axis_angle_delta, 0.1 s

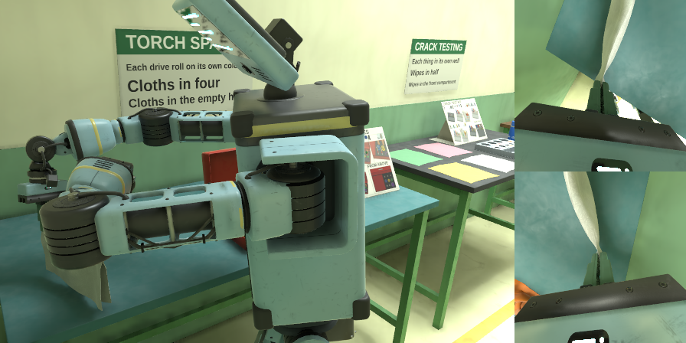R 605 -136 151, -4 21 -98, 61 78 14, 3. L 422 2 151, 24 -1 -97, -60 -78 -15, 2. Base. Camera 97 871 665, -5 -94 -32, -100 4 4

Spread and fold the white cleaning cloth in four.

right position: 0.0 0.1 0.0; rotation: 0.02 -0.13 0.99 0.5; gripper: 0.3
left position: -0.1 0.0 0.0; rotation: 0.18 -0.06 0.98 0.8; gripper: 0.3
base: 0.0 0.0 0.0
